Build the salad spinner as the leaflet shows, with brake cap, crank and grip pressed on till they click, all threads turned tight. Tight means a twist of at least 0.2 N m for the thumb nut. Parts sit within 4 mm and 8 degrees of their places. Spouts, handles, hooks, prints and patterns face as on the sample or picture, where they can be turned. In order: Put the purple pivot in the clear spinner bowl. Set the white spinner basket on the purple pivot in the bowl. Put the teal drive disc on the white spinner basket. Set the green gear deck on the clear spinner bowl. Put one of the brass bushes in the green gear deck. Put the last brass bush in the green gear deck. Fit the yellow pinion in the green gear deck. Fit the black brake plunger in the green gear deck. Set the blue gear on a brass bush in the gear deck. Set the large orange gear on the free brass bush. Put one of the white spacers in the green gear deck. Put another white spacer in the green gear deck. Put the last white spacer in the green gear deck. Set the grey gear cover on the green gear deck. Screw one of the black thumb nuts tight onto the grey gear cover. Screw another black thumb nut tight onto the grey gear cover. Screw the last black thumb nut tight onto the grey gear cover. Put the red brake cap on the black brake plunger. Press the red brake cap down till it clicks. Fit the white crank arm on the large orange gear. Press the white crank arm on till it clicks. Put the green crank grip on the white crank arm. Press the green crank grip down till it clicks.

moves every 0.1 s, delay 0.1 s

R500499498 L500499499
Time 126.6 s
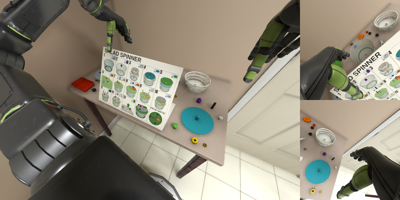C548 R563535309500600500561500579096t515488623i521606624m504606625r487607622l472604602e599505234 L468550374500600499439499421096t515512623i521394624m504394625r487393622l472396602e399535314 E538548

R500497498 L500497499
R500492499e499492501 L501491498e500493500
R500484499e500484501 L501483498e500486500
R501477499e499478501 L501477499e500480500
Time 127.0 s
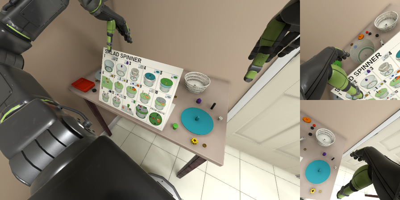C548 R563535309500600500561500579096t515488623i521606624m504606625r487607622l472604602e599506234 L468549374500600499439499421096t515512623i521394624m504394625r487393622l472396602e400536314 E538548

R501474498e498477501 L500473499e500475499
R500474498e498477501 L500473498e500475499
R500475498e499478501 L500475498e500477500
R500478499e499478501 L500478499e500480500
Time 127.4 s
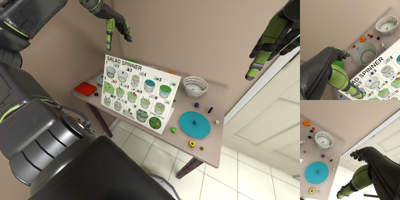C548 R563534309500600500561500579096t515488623i521606624m504606625r487607622l472604602e599505234 L468548374500600499439499421096t515512623i521394624m504394625r487393622l472396602e400535314 E538548

R501478499e499478501 L500478499e500480500
R500478498e499478500 L501477499e500480500
R500478498e499479500 L501477498e500480500
R501480498e500481501 L500480498e500482500
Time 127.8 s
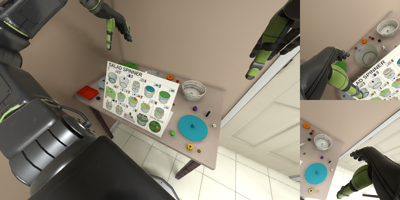C548 R563533309500600500561500579096t515488623i521606624m504606625r487607622l472604602e598505234 L468548374500600499439499421096t515512623i521394624m504394625r487393622l472396602e400534314 E538548

R501480498e500481501 L500480498e499483500
R500483498e501481501 L500482498e499485501
R500489498e501485501 L500488498e499491502
hold
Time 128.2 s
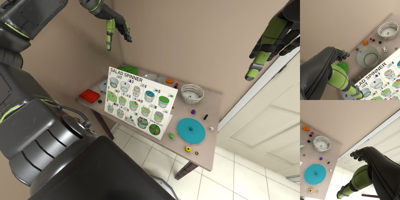C548 R563534309500600500561500579096t515488623i521606624m504606625r487607622l472604602e599505234 L468549374500600499439499421096t515512623i521394624m504394625r487393622l472396602e400535314 E538548

hold
hold
L500497498
hold
